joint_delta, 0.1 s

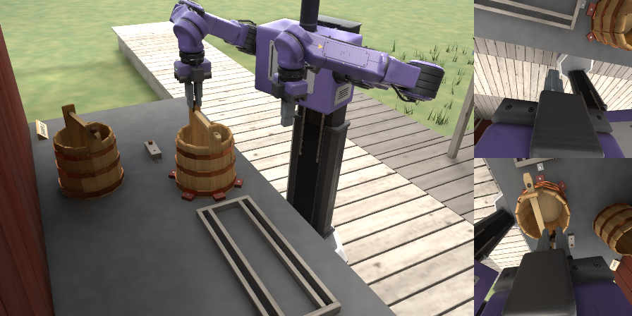R joints 116 16 79 72 -26 -117 25, 543 -41 1097, -1 -1 -100, 93 -36 0, 14. L joints 114 57 88 110 -25 -129 80, 447 224 1094, 0 0 -100, -35 -94 0, 0. Torso joints 731. Base. Camera 1280 807 1595, -63 -58 -52, -68 73 1

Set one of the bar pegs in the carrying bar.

R490381506386511497510486 L499501500501499501499500 B500500500
